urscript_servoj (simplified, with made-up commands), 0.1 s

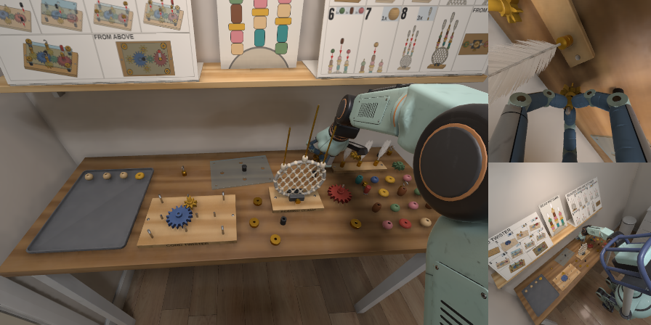R joints 10 21 83 10 37 -136, 657 -89 46, 44 -1 -90, -45 86 -23, 8, tips 0 -13 131, 11 6 132, -10 6 132. Torso joints 28. Base. Head -3 42. Camera 105 206 518, 74 -4 -67, -5 -100 0
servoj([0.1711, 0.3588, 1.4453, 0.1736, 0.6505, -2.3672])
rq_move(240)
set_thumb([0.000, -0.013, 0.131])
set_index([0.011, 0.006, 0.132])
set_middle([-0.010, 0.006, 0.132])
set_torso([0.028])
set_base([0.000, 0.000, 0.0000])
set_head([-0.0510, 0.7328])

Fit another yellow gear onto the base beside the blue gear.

servoj([0.1799, 0.3090, 1.4957, 0.2071, 0.6643, -2.4063])
rq_move(255)
set_thumb([0.000, -0.010, 0.129])
set_index([0.005, 0.003, 0.128])
set_middle([-0.006, 0.003, 0.129])
